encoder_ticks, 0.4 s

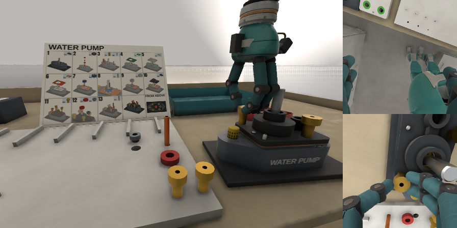R joints 63 86 -42 120 97 -95 -117, 379 -324 110, -1 0 -100, -98 21 1, 17, tips 0 -17 145, 12 17 146, -12 18 146. L joints 138 85 -83 101 -51 114 -37, 344 275 398, 0 0 -100, 0 -100 0, 126, tips 0 75 145, 12 -74 147, -12 -74 147. Torso joints 473. Base. Head -29 18. Camera 190 -45 189, 83 -45 -31, -48 -88 0
2763,3030,1573,3416,3149,970,712,17,0,-17,145,12,17,146,-12,18,146,3616,3010,1108,3193,1468,3349,1628,126,0,75,145,12,-74,147,-12,-74,147,473,0,0,2048,1723,2256

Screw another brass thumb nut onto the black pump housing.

2768,3031,1566,3418,3147,971,1154,0,0,-6,141,12,8,143,-12,8,143,3616,3010,1108,3193,1468,3349,1628,126,0,75,145,12,-74,147,-12,-74,147,473,0,0,2048,1725,2255
